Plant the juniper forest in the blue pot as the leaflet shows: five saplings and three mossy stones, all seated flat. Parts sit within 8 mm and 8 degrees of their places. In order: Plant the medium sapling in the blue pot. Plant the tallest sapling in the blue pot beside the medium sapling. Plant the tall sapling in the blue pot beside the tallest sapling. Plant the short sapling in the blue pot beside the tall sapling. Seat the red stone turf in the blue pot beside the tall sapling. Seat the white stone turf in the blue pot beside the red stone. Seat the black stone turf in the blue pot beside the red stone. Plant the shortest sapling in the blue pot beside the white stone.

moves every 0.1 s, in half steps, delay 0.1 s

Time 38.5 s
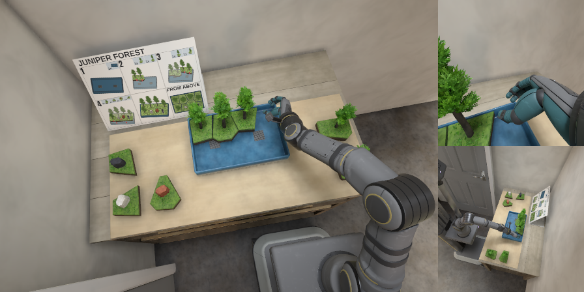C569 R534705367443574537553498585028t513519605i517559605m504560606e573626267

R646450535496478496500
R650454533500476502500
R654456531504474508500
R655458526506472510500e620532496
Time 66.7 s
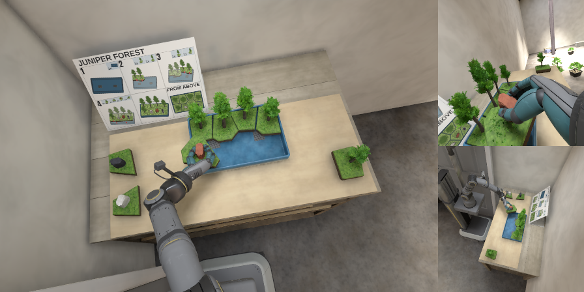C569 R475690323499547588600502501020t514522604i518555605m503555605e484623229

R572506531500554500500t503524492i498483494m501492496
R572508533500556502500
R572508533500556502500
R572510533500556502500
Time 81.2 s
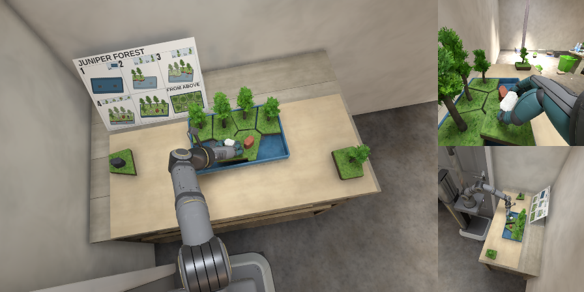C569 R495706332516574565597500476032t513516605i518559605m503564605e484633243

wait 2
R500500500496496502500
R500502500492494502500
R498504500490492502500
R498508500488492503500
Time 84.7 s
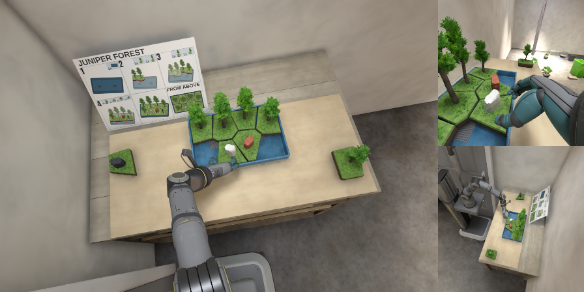C569 R487708317500576565600501499046t513510605i518568605m503569605e484623229

R450488456510446502500
R448490462510446502500
R445492471510446504500
R443494477510446506500
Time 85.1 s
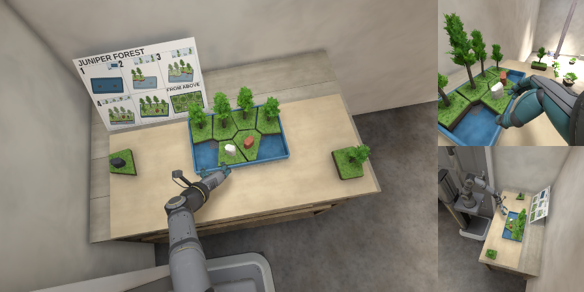C569 R478706311482572567596500526046t512510605i518568605m503569605e485618219

R441496485512444505500
R442498493510444508500
R440500499510444508500
R440502503510446508500
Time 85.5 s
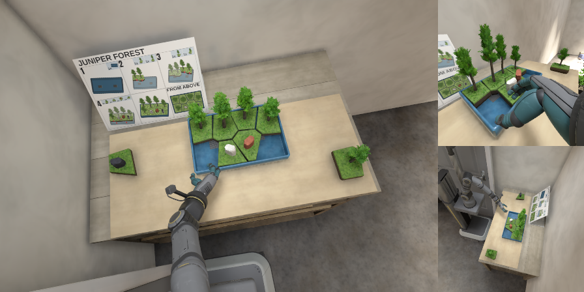C569 R469705308461567563585500552046t512510605i518568605m503569605e486617216

R440502507510446508500
R440502511508446510500
R439502513506444510500
R437502517507444512500
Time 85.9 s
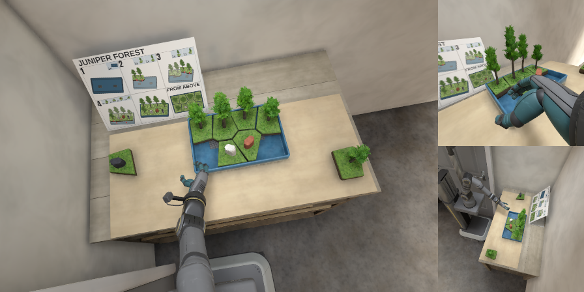C569 R459705309442562553568500574046t512510605i518568605m503569605e488618218

R437504519507444512500
R437504523507444512500e541526556
R437504525507444512500
R435504527504444510500
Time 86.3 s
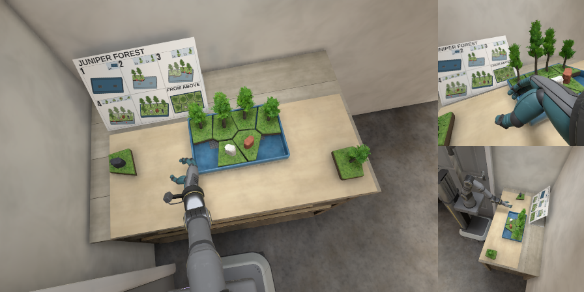C569 R449706311426557536544500590046t512510605i518568605m503569605e492621226

R433504529504444510500
R431504529502442510500
R428504534502444508500
R424504536500444504500
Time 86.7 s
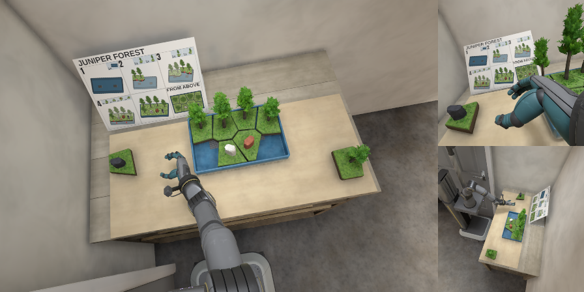C569 R438706315416553514517500599046t512510605i518568605m503569605e500628236

R412506542502448496500
R402508547501450488500
R392512551503454484500
R388514552505456482500
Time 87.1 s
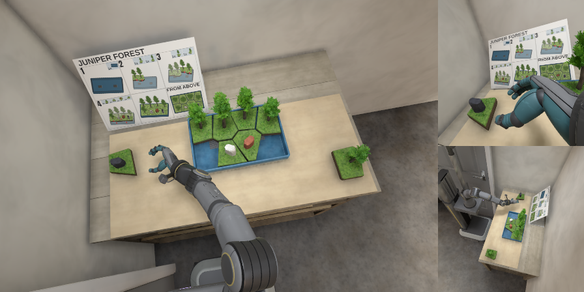C569 R425707320416554490489500599046t512510605i518568605m503569605e502639247

R390520547503462486500
R398524539504466490500
R415528524502476494500
R434530509
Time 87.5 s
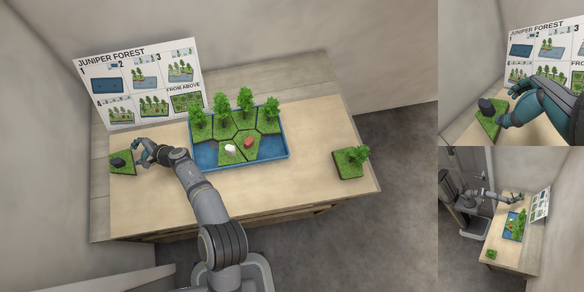C569 R409710327424560475469500595046t512510605i518568605m503569605e486648254

R456524500500494500500
hold
hold
hold
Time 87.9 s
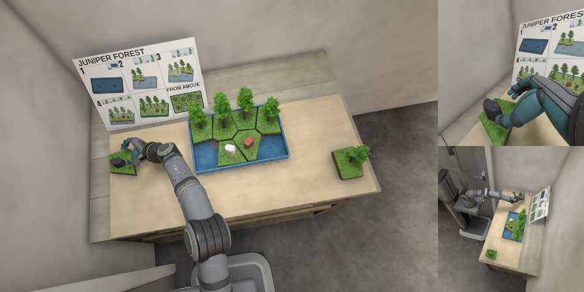C569 R402714327425560472465500594046t512510605i518568605m503569605e482652256

hold
hold
R492504496
R484510495
R473518489t500505500i500497500m500498500
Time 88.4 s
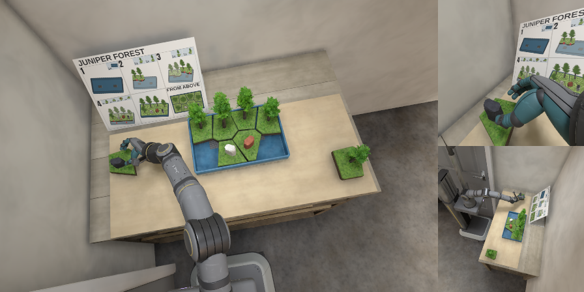C569 R402714327425560472465500594046t512510605i518568605m503569605e482653256

R467522488t500502500i500498500
R465526486t500504500i500497500
R465526486t501511498i500493499m500496499
R471524489t500504500i500495500m500495500
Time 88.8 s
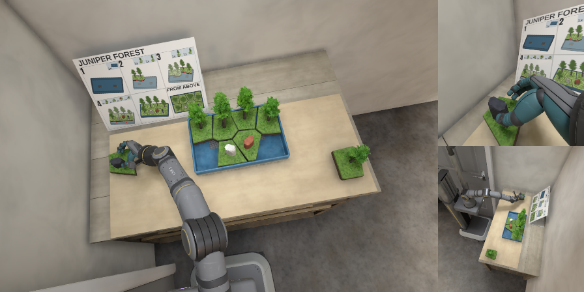C569 R397718325425560472465500594041t513513605i517566605m503567605e480655257

R480516493t500504500i500496500m500495500
R488510497t500502501i500497501m500496501
Rt500503500i500496500m500495500
Rt500504500i500495500m500495500
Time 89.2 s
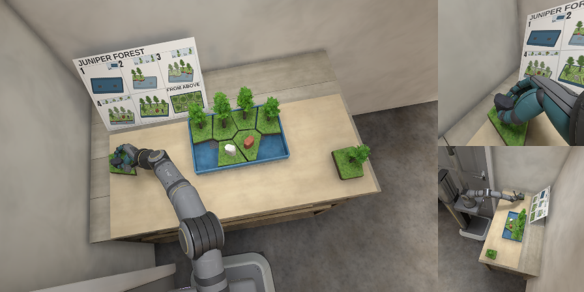C569 R393721324425560472465500594029t513519605i517560605m503561605e479657257

Rt500505500i500494500m500495500
Rt499500500i500495500m500495500
Ri501500500m500497500
Rt500510497i500494498m500498499
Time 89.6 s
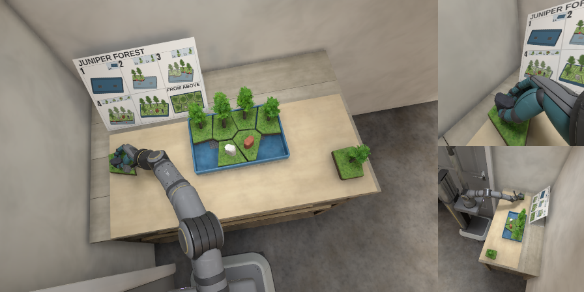C569 R393721324425560472465500594024t513519605i518556606m503556606e478657257

R502498498t502520494i500489496m500496498
R502494498t503526491i499484495m500493497
R502486500i499485495
R502476500i499484495m501492497
R500468500
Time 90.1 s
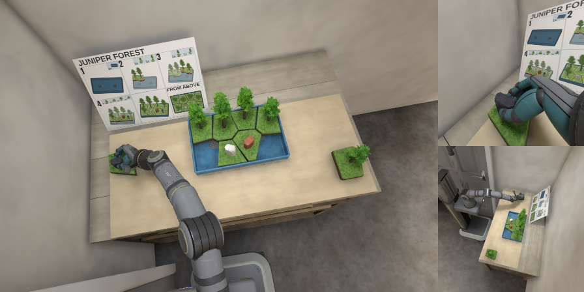C569 R393720324425560472465500594021t513523604i518555605m503556605e478656257

R502466500
R502466500
hold
R502484500
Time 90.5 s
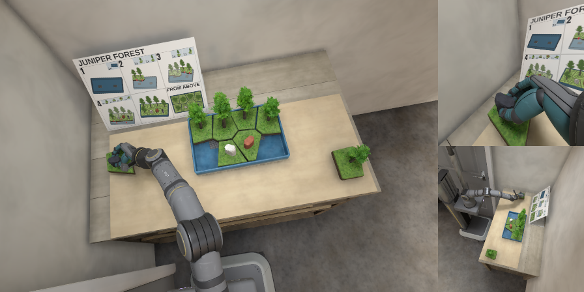C569 R393716324425560472465500594021t513523604i518555606m504556605e478653256

hold
hold
hold
hold
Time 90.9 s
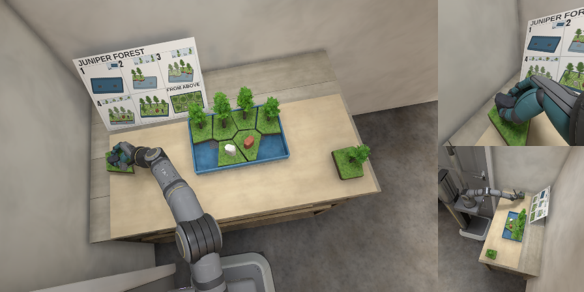C569 R393715324425560472465500594021t513523604i518555606m504556605e478653256

R514476499
R528454499500502500500e521466487
R562436499502510500500
R592430500502518500500
R616438498502528500500
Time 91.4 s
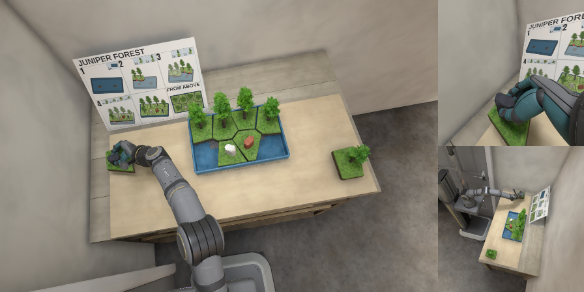C569 R396711324425560473466500594021t513523604i518555606m504556605e480649254

R626448498500536500500
R628460496500542500500e585436446
R628468496500546500500
R626474494500548498500
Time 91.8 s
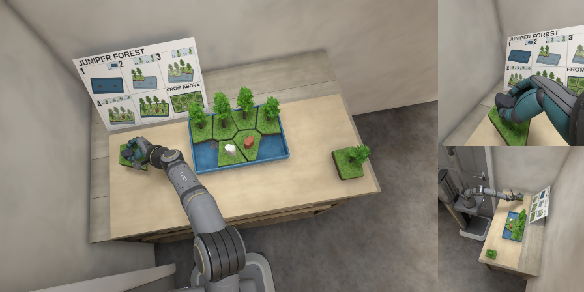C569 R415701325421560488485499599021t513523604i518555606m504556605e495636245

R624478492498548498500
R624482492498548498500t505524492i499484494m500492497
R624482494498548498500
R626480498500548500500
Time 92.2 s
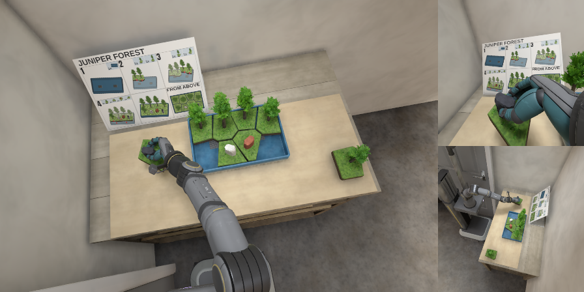C569 R434698324421561508510500600020t513523604i518555605m504556605e499627235

R626478500500548500500
R624478500500550500500
R624478502500550500500
R622476502500550500500
